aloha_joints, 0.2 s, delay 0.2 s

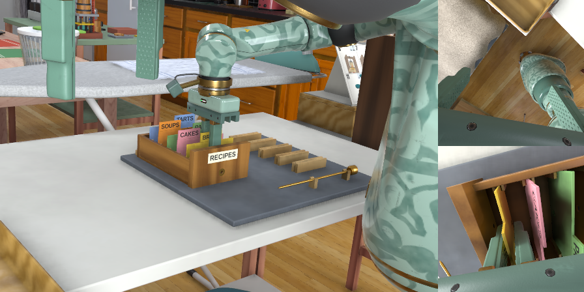R joints 78 36 -88 89 -134 97 -40, 502 -189 65, -1 0 -100, 90 -43 -1, 11. L joints 151 87 -123 125 157 -136 91, 324 398 320, 0 0 -100, 0 -100 0, 110. Torso joints 353. Base. Camera 39 786 407, 40 -87 -29, -90 -43 7
[2.643, 1.514, -2.139, 2.184, 2.734, -2.370, 1.586, 1.00, 1.356, 0.626, -1.542, 1.553, -2.340, 1.696, -0.699, 0.10, 0.353, 0.000, 0.000, 0.000]

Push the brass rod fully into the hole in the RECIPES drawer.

[2.644, 1.514, -2.139, 2.185, 2.735, -2.370, 1.587, 1.00, 1.377, 0.634, -1.542, 1.573, -2.334, 1.718, -0.699, 0.10, 0.353, 0.000, 0.000, 0.000]
